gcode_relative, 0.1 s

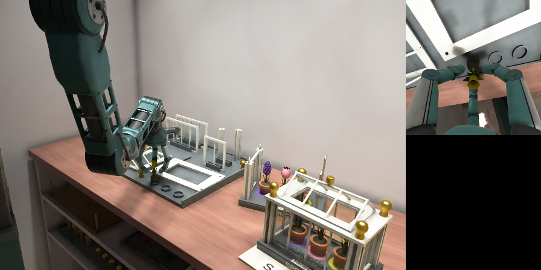R 374 303 72, -1 0 -100, -50 -87 0, 40, tips 0 -28 152, 25 14 152, -25 14 153. Base. Camera -73 -664 573, 52 78 -34, 84 -55 2

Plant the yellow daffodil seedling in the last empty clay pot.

G91 G1 X0.0 Y0.0 Z-1.8 A0.0 B0.0 C0.0 S40.4
